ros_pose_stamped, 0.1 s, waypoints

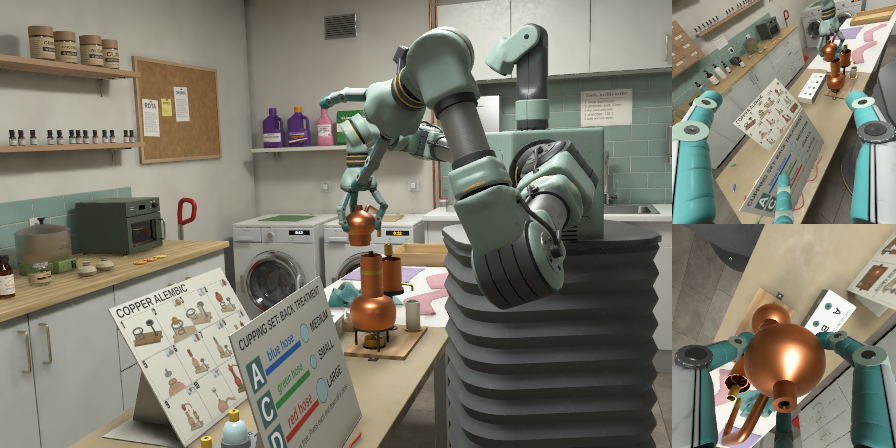R 364 -361 350, 1 1 -100, 96 -29 0, 76, tips 0 -44 146, 39 24 146, -41 23 146. L 372 262 570, 40 -82 -40, -86 -48 14, 142, tips 0 82 147, 71 -41 147, -71 -41 147. Base. Camera 420 1337 569, 0 -99 -13, -100 0 -4
right_pose: {position: {x: 0.3638, y: -0.3610, z: 0.3502}, orientation: {x: -0.804, y: -0.594, z: -0.006, w: 0.002}}
right_gripper: {position: 0.0756}
right_thumb: {thumb_x: 0.0000, thumb_y: -0.0445, thumb_z: 0.1459}
right_index: {index_x: 0.0395, index_y: 0.0238, index_z: 0.1461}
right_middle: {middle_x: -0.0408, middle_y: 0.0231, middle_z: 0.1461}
left_pose: {position: {x: 0.3724, y: 0.2617, z: 0.5699}, orientation: {x: 0.741, y: -0.391, z: 0.440, w: 0.324}}
left_gripper: {position: 0.1421}
left_thumb: {thumb_x: 0.0000, thumb_y: 0.0820, thumb_z: 0.1466}
left_index: {index_x: 0.0711, index_y: -0.0411, index_z: 0.1465}
left_middle: {middle_x: -0.0711, middle_y: -0.0410, middle_z: 0.1465}
base: {forward: 0.0000, left: 0.0000, turn_left: 0.000}

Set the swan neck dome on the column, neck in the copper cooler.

right_pose: {position: {x: 0.3347, y: -0.4055, z: 0.3397}, orientation: {x: -0.802, y: -0.597, z: -0.001, w: -0.001}}
right_gripper: {position: 0.0603}
right_thumb: {thumb_x: 0.0000, thumb_y: -0.0215, thumb_z: 0.1399}
right_index: {index_x: 0.0069, index_y: 0.0073, index_z: 0.1351}
right_middle: {middle_x: -0.0074, middle_y: 0.0052, middle_z: 0.1350}
left_pose: {position: {x: 0.3726, y: 0.2623, z: 0.5698}, orientation: {x: 0.741, y: -0.391, z: 0.440, w: 0.323}}
base: {forward: -0.0005, left: -0.0008, turn_left: -0.001}
